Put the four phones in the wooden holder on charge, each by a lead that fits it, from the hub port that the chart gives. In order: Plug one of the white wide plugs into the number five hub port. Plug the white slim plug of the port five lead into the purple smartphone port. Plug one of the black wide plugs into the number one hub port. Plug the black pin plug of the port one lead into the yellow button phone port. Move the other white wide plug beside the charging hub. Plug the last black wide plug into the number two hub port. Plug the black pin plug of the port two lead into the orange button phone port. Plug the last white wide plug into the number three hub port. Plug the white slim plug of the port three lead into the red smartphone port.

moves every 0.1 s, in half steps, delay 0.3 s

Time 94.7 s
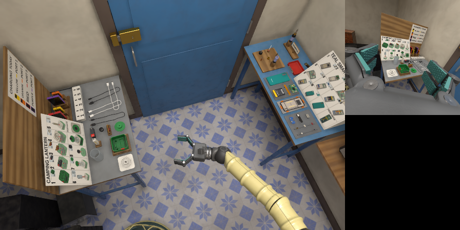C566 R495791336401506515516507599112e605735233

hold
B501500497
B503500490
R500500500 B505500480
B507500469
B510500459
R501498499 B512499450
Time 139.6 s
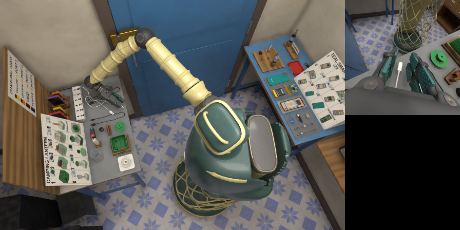C566 R400864439567567468457500410031e455754481

R500506497
hold
hold
hold
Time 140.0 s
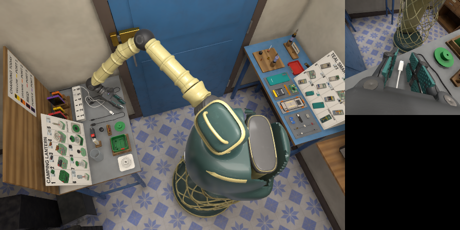C566 R400869439567566468457500410031e453757481

R500504500500500500490
R500504500500500500490
R501504501501500501473
hold
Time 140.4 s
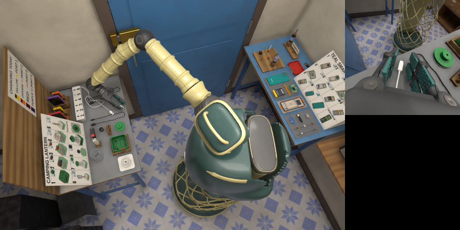C566 R400869439567566468457500410031e453757481

hold
R501504501501500499500
hold
hold
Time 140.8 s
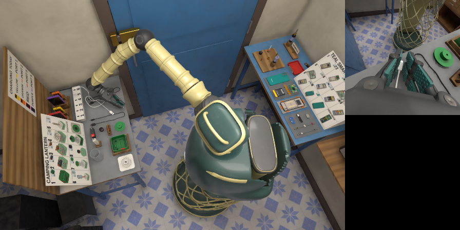C566 R400869439567567468457499410011e453757481

R501486501501502501500
R500466500502502504500
R496438499504504507500
R491418497506506508500e540454516
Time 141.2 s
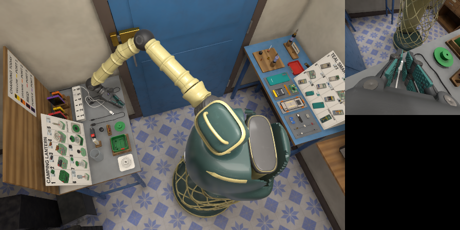C566 R400869439567566468457500410011e453757481

R482400496507508513500e543450516
R472392498507510515500e544444512
R459392497512512520500e537440502
R449398496515514522500e531440494
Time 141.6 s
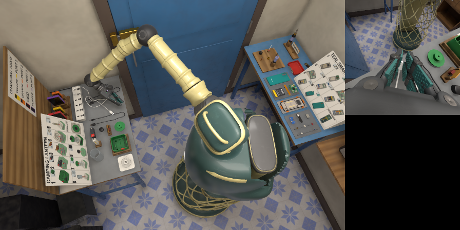C566 R399857439563571467454500411011e459750484

R439404494516514524500e524442487
R431410495518516525500e514446480
R422420495520518528500e505446472
R415428494522520529500e496446463
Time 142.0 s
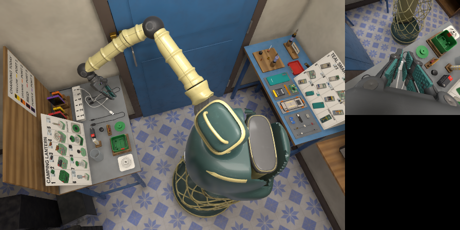C566 R389832439547583469445500417011e469734484

R411438492525520529500e488446455
R406446491528520529500e479450447
R402454490529520530500e472452437
R399464490530522529500e464454427
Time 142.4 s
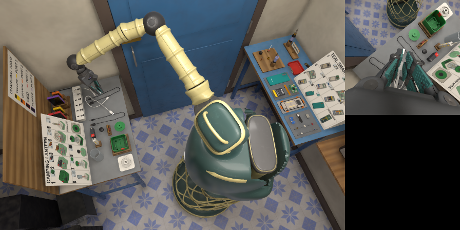C566 R374817438528593476435500424011e469725479

R398472491533522529500e456458419
R396478490535522527500e448466409
R395488488536522526500e441476400
R394496490536522526500
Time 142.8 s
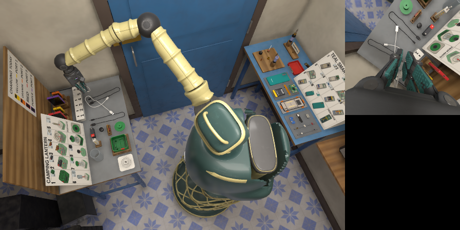C566 R354807436506600493424500435011e462715465

R394504490536520523500
R396512490539520520500
R399526490542522520500e418536372
R405536490540522519500e419556379
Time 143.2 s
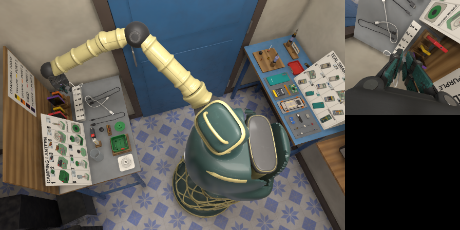C566 R328804434487597522413500450011e446711438

R421546491537518516500e427566391
R440548493531514513500
R464546494524510509500
R482538496514506505500
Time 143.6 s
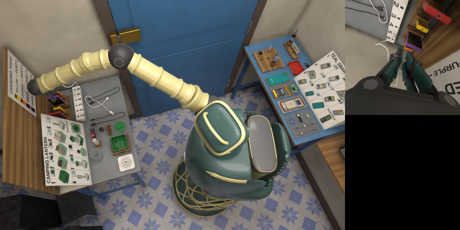C566 R310808432482587546407500463011e433718418

R493524499509504503500
R499514501504502501500
R500506500
hold
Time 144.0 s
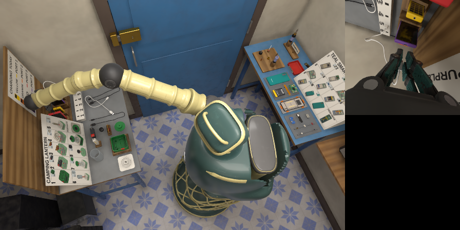C566 R300818431481576562404500471011e423730403

hold
hold
hold
R501500499
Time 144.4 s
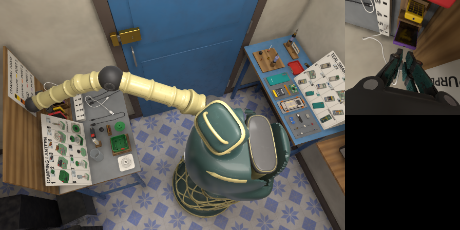C566 R300819431481575563404500472011e422731402

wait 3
R500510500
R500520500
R501530499
R501532499
R501528499
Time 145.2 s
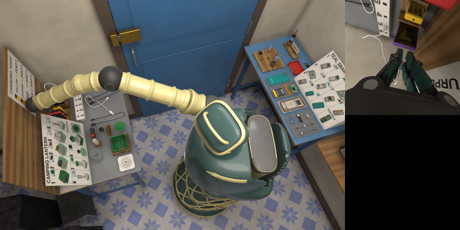C566 R300821431481575563404500472011e422732402

R501522499
R501518499
R500516500
R500514500
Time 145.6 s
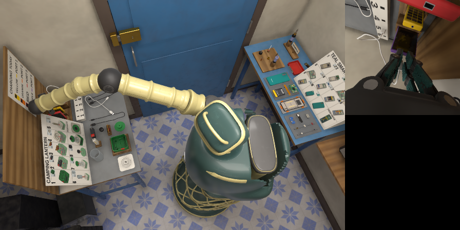C566 R300827431481575564404500472011e420735401

R500512500
R501510499e497506503
R501508499e497506503
Re499504504
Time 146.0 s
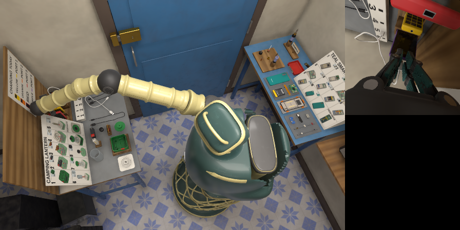C566 R300831431481575563404500472011e420736401

R500506500500500500500
hold
hold
R501508499
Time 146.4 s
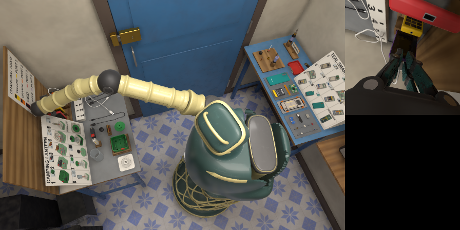C566 R300831431481574564404499472011e419737401

R500514500
R500518500
R501518499
R501516501
hold
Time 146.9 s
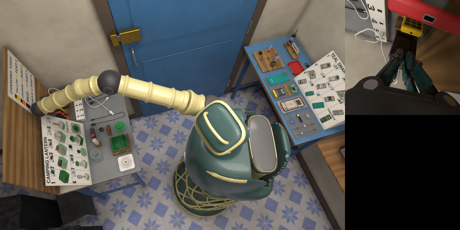C566 R300832431480574564404499472011e419737401

R501504501
R501498501
hold
R501498499
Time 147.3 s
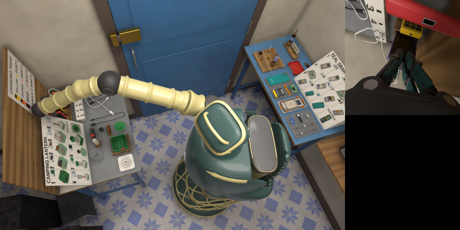C566 R300833431480574564404499472011e419738401

R501498499
hold
hold
R501492499
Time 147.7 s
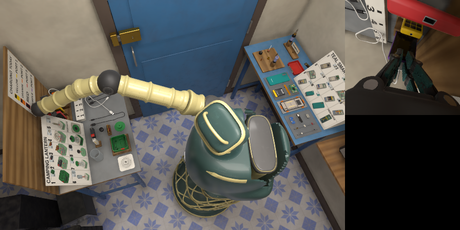C566 R300833431481575564404499472011e419737401

R501486499
R500486500
hold
hold
hold
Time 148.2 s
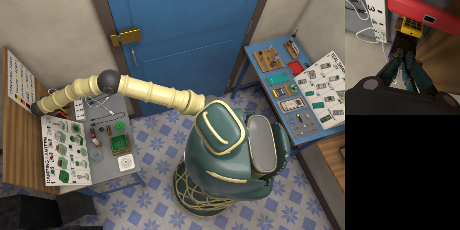C566 R300832431481575564404499472011e420737401

hold
hold
hold
R501504499
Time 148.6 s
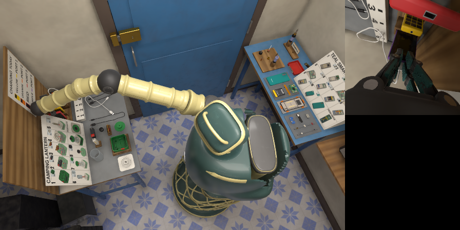C566 R300831431481575564404499472011e420737402

R501510499500502500514
R501508499500502500512
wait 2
R501496499
R500482497497502503500
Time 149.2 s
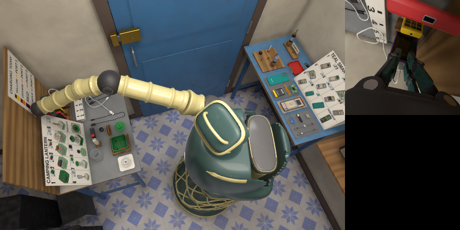C566 R300832431482575564404499473023e419738401

R498464496493506504500
R500438494486510509500e516468521
R500420492482514513500e523458531
R501406490472520518500e531450540
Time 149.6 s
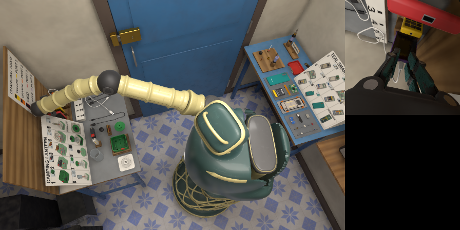C566 R300831431481575563404499473023e420737401

R507404487464522521500e539442549
R525420480458522524500e552428561
R546448475455522524500e565424573
R557488475451520525500e571434587
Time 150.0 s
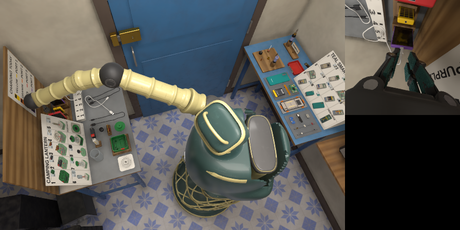C566 R300815429480582554402486485023e424728407

R562518476448518525500e572450599
R562536479447516524500e570468606
R559542482445516525500e568484612
R559542482444516524500e566500616
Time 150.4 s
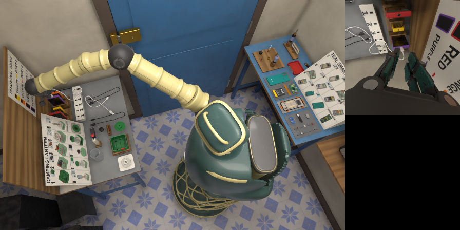C566 R308804424471591530406467508023e437713422

R560542483444514524500e565514617
R560546486445512523500e564530619
R562548487445514523500e561542616
R562550487445516523500
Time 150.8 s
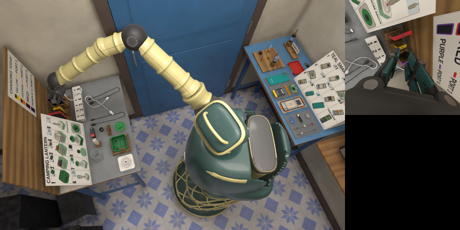C566 R321812420456590499415459534023e452708443

R565552484447516521507
R569556483450518521500
R570558481451520520500
R573564478452524518500
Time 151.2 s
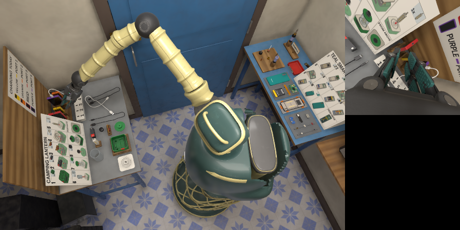C566 R333821417440575472427463558023e464714466

R574568477455526515500e514566552
R574576474462528514500e495562534
R570582473468528511500e478566520
R552584475475526506500e462568508
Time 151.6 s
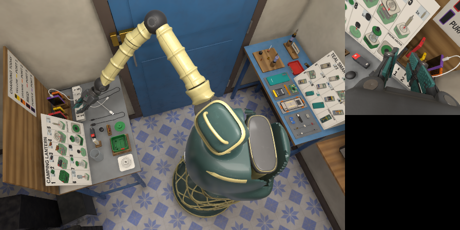C566 R347833414425552460443479579030e472726481

R532582481483520503500e455566498
R514566486490514502500
R500546489494508503500
R497526494497504500500
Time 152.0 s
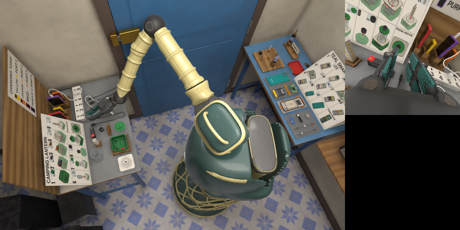C566 R361849408414537465461496592030e467739485

R497514497499502499500
R500506497500502500500
hold
hold
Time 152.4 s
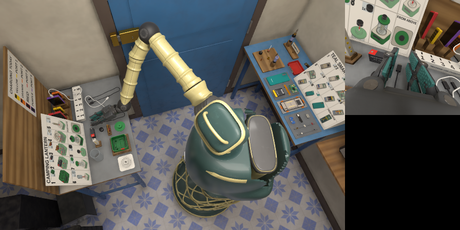C566 R362860407411534470468501595030e460748484

hold
R496506499500502500495
R492514500
R490524499500504500500
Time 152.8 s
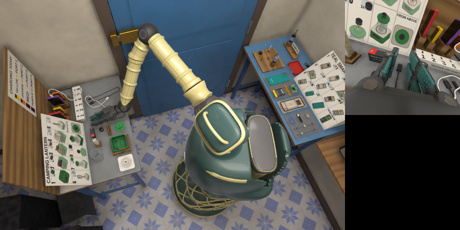C566 R362861406411534471469501595030e460748483

R490528499501506501500
R493526499
R496522499e486514492
R500514500e491508495
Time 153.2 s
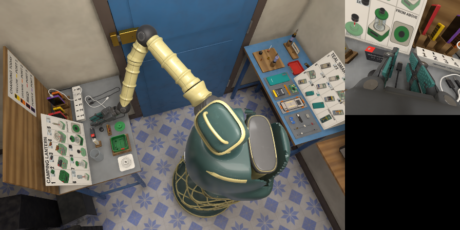C566 R360865406410534473471501596030e457750482

R501508499e496504499
Re497502497
hold
hold
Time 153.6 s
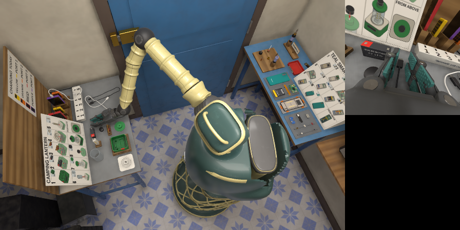C566 R359869406409534474473500596025e454754480

hold
R501502499500500500490
R501502499500500500490
R501502499500500500490
R500502500500500500484
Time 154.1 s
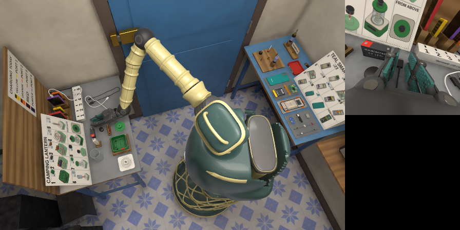C566 R359869406409534474473500596025e454754480

hold
hold
hold
hold
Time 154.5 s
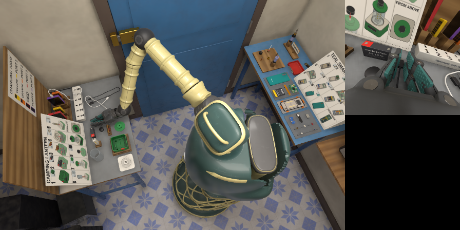C566 R359869406409533474473500596015e454754480

R501484501
R503464503
R504442501503510500500e511450491
R504434498506522500500e495434468
R497436494504538498500e470428438
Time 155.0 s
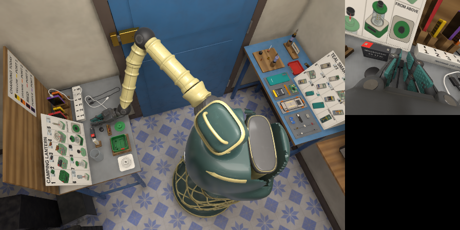C566 R360865407409533474473500596015e456752481

R490446493500552494500
R486454495494556486500
R482460499485554478500
R477464503477550472500
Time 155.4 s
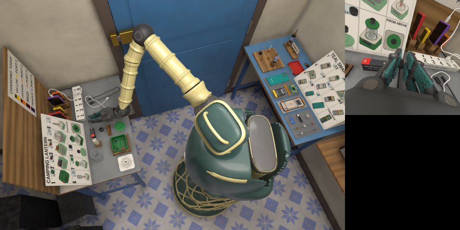C566 R360854407406535493492499600015e454741475

R472468506471544470500
R469472509467538468500e512448470
R469474512464534466500e516452474
R469478515464530466500
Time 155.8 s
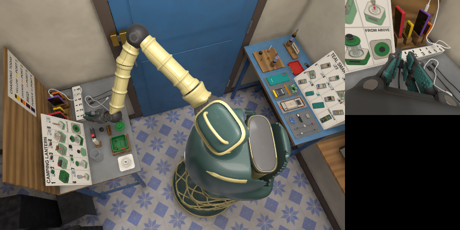C566 R356846407417551521529509595015e449729462

R469482515464526466500e513484501
R471486516465524467500e507502513
R472490518467522468500e502516518
R472492518465522467500e498536528
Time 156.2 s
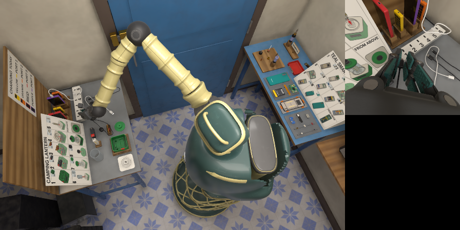C566 R349841410438575522555522581015e452720457

R471494519465522464500e492556537
R468496522464522463500
R468500525462524461500
R468502525462526461500
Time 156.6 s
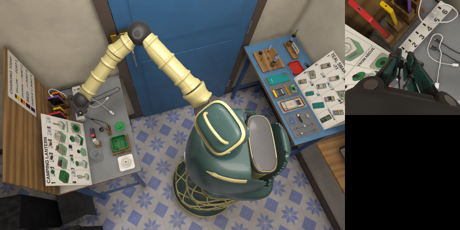C566 R342839414462592509573524564015e452723461

R467504523464524463500
R469506521468522464500e460582498
R474510519474520470500
R481514515482516478500
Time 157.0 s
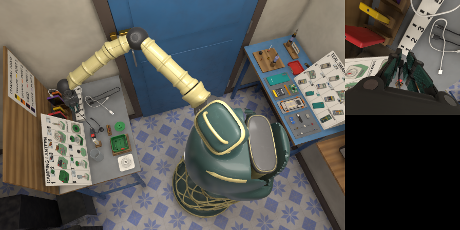C566 R335839419489599487589515544015e447738467

R486512509488512486500
R492506503493508490500
hold
hold
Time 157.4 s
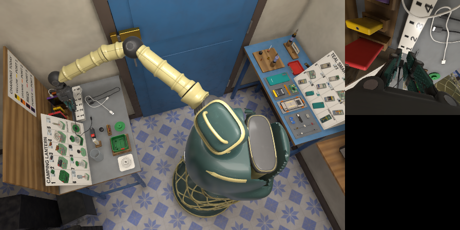C566 R330841423506595470595503530015e440753465

R500500500500500500500
R500500500
hold
hold
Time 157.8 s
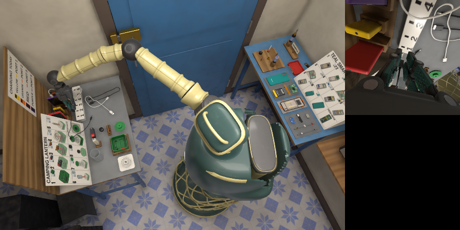C566 R329841424509594468596501528015e438756463

hold
hold
hold
R501510499
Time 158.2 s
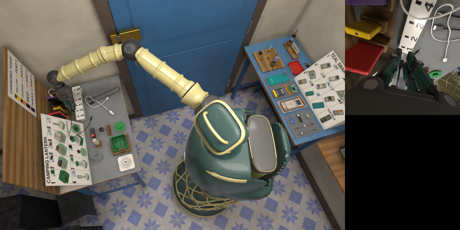C566 R329842424509594468596501528015e438756463

R501522499
R501532499
R500534497
R500536497
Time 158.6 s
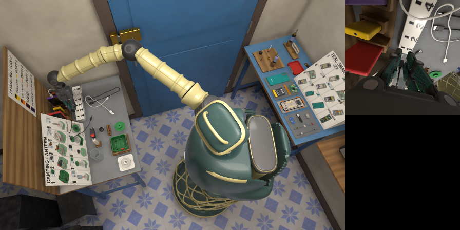C566 R329843424509594468596501528015e437756463

R500536497
R501532499
R500526500
R500520500
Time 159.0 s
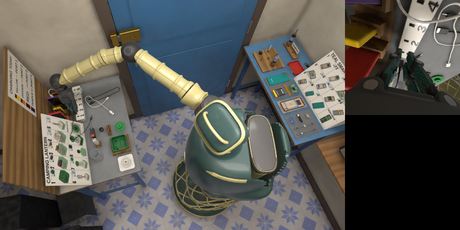C566 R329851424509594468596500528015e436760463

R500514497
R500512497
R501510499
R501510499
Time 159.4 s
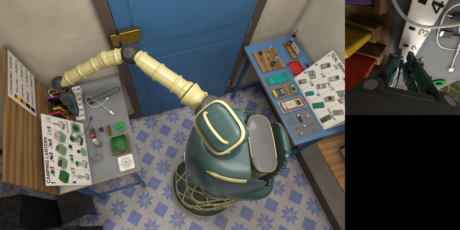C566 R329857424509594468596500528015e435763463

R501510499
hold
hold
hold
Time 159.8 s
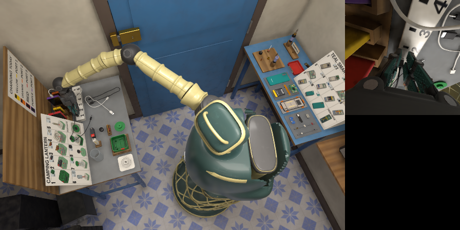C566 R329859424509594468596501528015e435764463

hold
hold
hold
hold
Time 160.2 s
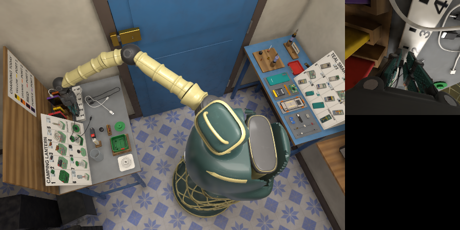C566 R329859424509594467596501528015e435765463

R501512499
R501516499
R501520499
R501524499
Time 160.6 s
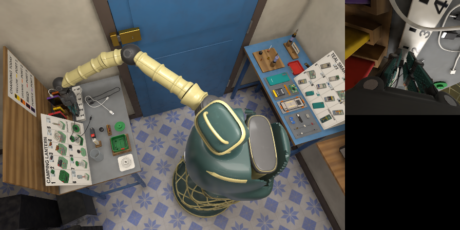C566 R329859424509594467596501528015e435765463

hold
hold
R501508499
R501502499
